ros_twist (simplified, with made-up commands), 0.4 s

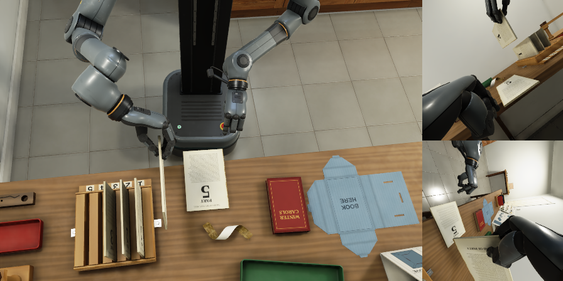R 649 -145 1126, 63 17 -76, -22 98 3, 0, tips 18 42 121, 25 59 124, 6 58 124, -13 57 121. L 488 55 903, 50 -10 -86, -86 0 -51, 0, tips 23 -43 81, 23 -46 124, 6 -44 75, -13 -40 67. Base. Camera 1006 -71 1975, -41 6 -91, 3 100 5

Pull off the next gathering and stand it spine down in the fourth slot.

right_twist: {linear: {x: 0.114, y: -0.218, z: 0.012}, angular: {x: 0.11, y: -0.05, z: 0.03}}
right_gripper: {position: 0.000}
right_thumb: {thumb_x: 0.003, thumb_y: -0.002, thumb_z: 0.001}
right_index: {index_x: 0.000, index_y: 0.000, index_z: 0.000}
right_middle: {middle_x: 0.000, middle_y: 0.000, middle_z: 0.000}
right_ring: {ring_x: 0.000, ring_y: 0.000, ring_z: 0.000}
left_twist: {linear: {x: 0.000, y: 0.000, z: 0.000}, angular: {x: 0.00, y: 0.00, z: 0.00}}
left_gripper: {position: 0.000}
left_thumb: {thumb_x: 0.000, thumb_y: 0.000, thumb_z: 0.000}
left_index: {index_x: 0.000, index_y: 0.000, index_z: 0.000}
left_middle: {middle_x: 0.000, middle_y: 0.000, middle_z: 0.000}
left_ring: {ring_x: 0.000, ring_y: 0.000, ring_z: 0.000}
cmd_vel: {linear: {x: 0.000, y: 0.000}, angular: {z: 0.000}}
